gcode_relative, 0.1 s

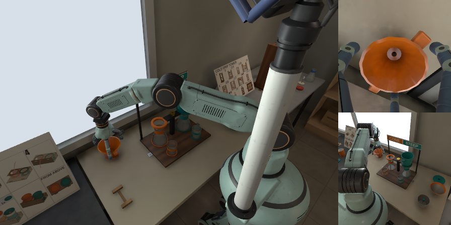R 555 389 80, 0 0 -100, -13 99 0, 136, tips 0 -76 147, 66 38 147, -66 38 147. Base. Camera -140 573 841, 59 -50 -64, -65 -76 0

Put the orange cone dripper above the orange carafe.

G91 G1 X0.0 Y0.0 Z0.0 A0.0 B0.0 C0.0 S121.9
M100 (thumb) 0.0 12.9 0.0
M100 (index) -8.9 -6.0 -0.1
M100 (middle) 9.9 -6.0 -0.1
